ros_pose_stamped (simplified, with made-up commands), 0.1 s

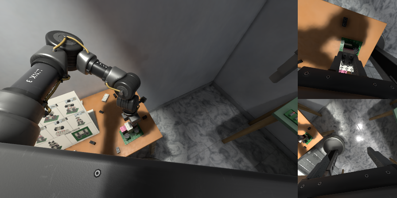R 371 -350 521, 0 0 -100, 18 -98 0, 110. L 370 120 117, 0 0 -100, -80 -60 0, 30. Camera 121 7 736, 55 6 -83, 10 -99 0
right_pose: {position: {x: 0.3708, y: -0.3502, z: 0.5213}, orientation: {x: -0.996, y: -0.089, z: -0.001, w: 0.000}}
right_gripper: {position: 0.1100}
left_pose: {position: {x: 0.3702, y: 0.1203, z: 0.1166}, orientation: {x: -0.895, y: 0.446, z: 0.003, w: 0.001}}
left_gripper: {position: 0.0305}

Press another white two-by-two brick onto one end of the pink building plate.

right_pose: {position: {x: 0.3706, y: -0.3504, z: 0.5213}, orientation: {x: -0.996, y: -0.088, z: -0.002, w: 0.000}}
left_pose: {position: {x: 0.3679, y: 0.1216, z: 0.1108}, orientation: {x: -0.895, y: 0.446, z: 0.002, w: 0.001}}
left_gripper: {position: 0.0005}
